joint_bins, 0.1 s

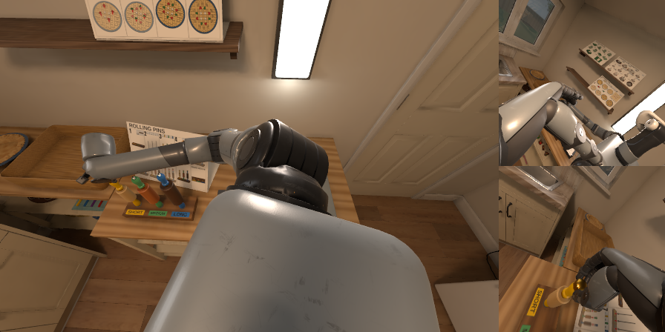R joints 32 40 -37 86 28 -61 41, 679 -239 267, -1 0 -100, 100 -2 -1, 18, tips 16 29 123, 25 64 125, 6 63 124, -13 41 59. L joints 16 60 68 114 -38 102 -105, 169 294 835, -27 -93 -24, -96 28 -1, 96, tips 17 13 122, 29 -106 123, 6 -107 125, -18 -107 121. Torso joints 870. Base. Head -71 54. Camera 74 -69 835, 19 -56 -81, -95 -32 0

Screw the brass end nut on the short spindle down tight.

127 124 129 127 119 122 142 9 127 126 128 128 128 128 128 129 128 128 128 128 128 128 128 128 128 128 128 255 128 128 128 128 128 128 128 128 128 128 128 128 128 128 128 128 128 128
